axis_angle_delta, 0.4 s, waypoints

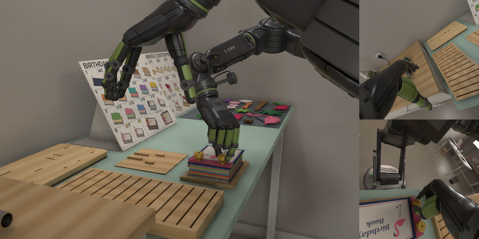R 399 -82 48, 1 0 -100, -75 67 -1, 9, tips 16 30 124, 16 63 125, 6 45 62, -10 43 56, -22 42 51. L 457 239 240, 0 0 -100, -100 0 0, 96, tips 15 12 123, 21 -106 124, 4 -106 125, -13 -107 122, -28 -104 102. Base. Camera 261 763 331, 27 -93 -23, -96 -29 2

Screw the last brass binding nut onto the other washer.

right position: 0.0 0.1 0.0; rotation: 0.01 0.02 -1.00 22.4; gripper: 0.0; thumb: 0.0 0.3 -0.1; index: 0.0 -0.3 -0.1; middle: 0.0 0.0 0.0; ring: 0.0 -0.1 0.0; little: 0.1 0.0 0.0
left position: 0.0 0.0 0.0; rotation: 0.89 -0.40 0.22 0.1
base: 0.0 0.0 0.0
